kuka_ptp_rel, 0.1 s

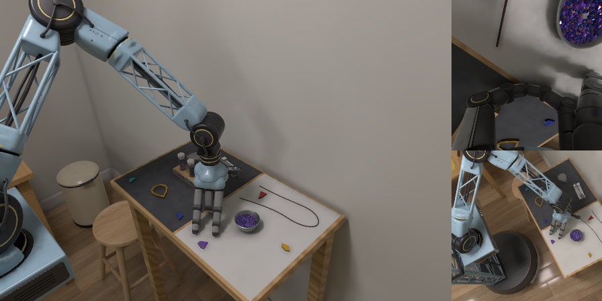R joints -30 47 -53 118 56 45 87, 615 -111 6, -1 0 -100, -83 -56 0, 0, tips 0 -11 159, 30 116 165, 0 7 162, -30 116 164. Torso joints 481. Base. Camera 93 -757 766, 56 62 -55, 72 -70 -5

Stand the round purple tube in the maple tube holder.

PTP_REL {A1 -0.13, A2 -0.17, A3 -0.25, A4 0.01, A5 -0.24, A6 0.18, A7 0.13}
GRIP(0.4)
SET_index({index_x 0.0, index_y -1.2, index_z 0.7})
SET_ring({ring_x 0.0, ring_y -0.8, ring_z 1.4})
